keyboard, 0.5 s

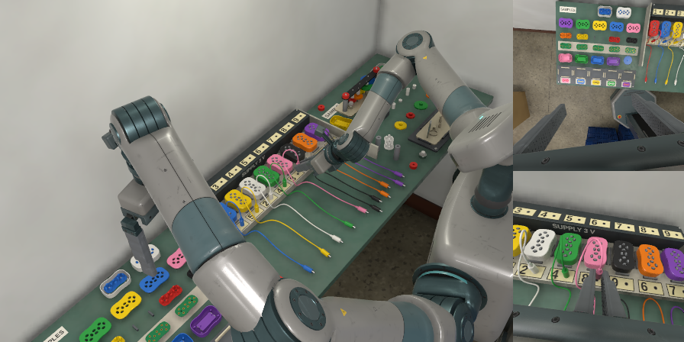R 61 1199 1222, -53 71 46, 66 0 75, 11. L -196 742 589, 0 100 0, 48 0 88, 128. Base. Camera 1264, -5 70 71, 100 7 0

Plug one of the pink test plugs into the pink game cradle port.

R> a1 f11 w1 x11
